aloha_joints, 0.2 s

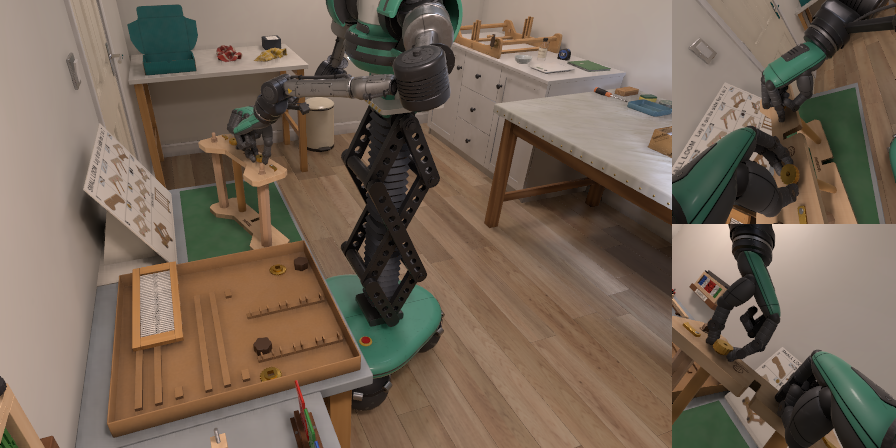R joints 6 25 -45 115 -15 -29 37, 437 42 239, 54 35 -77, 64 42 64, 0, tips 21 44 80, 17 49 125, 6 44 74, -10 41 66, -22 39 59. L joints 67 67 -85 118 77 -44 -5, 402 149 246, -1 2 -100, -56 83 2, 18, tips 16 -29 124, 24 -64 125, 6 -59 124, -10 -41 56, -22 -41 51. Torso joints 435. Base. Camera 565 1252 750, -27 -80 -54, -95 32 0
[1.163, 1.168, -1.476, 2.062, 1.350, -0.776, -0.090, 0.19, 0.016, -0.029, 0.124, 0.024, -0.064, 0.125, 0.006, -0.059, 0.124, -0.010, -0.041, 0.056, -0.022, -0.041, 0.051, 0.106, 0.443, -0.787, 2.011, -0.253, -0.514, 0.649, 0.00, 0.021, 0.044, 0.080, 0.017, 0.049, 0.125, 0.006, 0.044, 0.074, -0.010, 0.041, 0.066, -0.022, 0.039, 0.059, 0.435, 0.000, 0.000, 0.000]

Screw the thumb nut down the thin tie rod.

[1.161, 1.078, -1.442, 1.870, 1.757, -0.930, -0.774, 0.03, 0.014, -0.043, 0.120, 0.023, -0.057, 0.123, 0.006, -0.056, 0.122, -0.011, -0.043, 0.055, -0.021, -0.042, 0.051, 0.110, 0.434, -0.795, 1.977, -0.251, -0.510, 0.648, 0.00, 0.021, 0.044, 0.081, 0.017, 0.046, 0.123, 0.006, 0.043, 0.075, -0.010, 0.041, 0.066, -0.022, 0.038, 0.060, 0.435, 0.000, 0.000, 0.000]
